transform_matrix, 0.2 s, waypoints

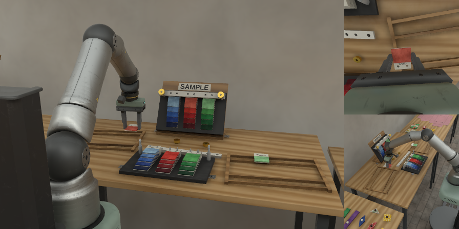R 673 91 77, 7 1 -100, -8 100 0, 51. Base. Camera -618 -448 533, 92 26 -28, 27 -96 -1
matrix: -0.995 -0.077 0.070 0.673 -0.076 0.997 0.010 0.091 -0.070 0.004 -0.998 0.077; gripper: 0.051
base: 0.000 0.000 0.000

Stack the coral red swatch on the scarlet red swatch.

matrix: -0.996 -0.062 0.061 0.642 -0.062 0.998 0.008 0.051 -0.062 0.004 -0.998 0.085; gripper: 0.046
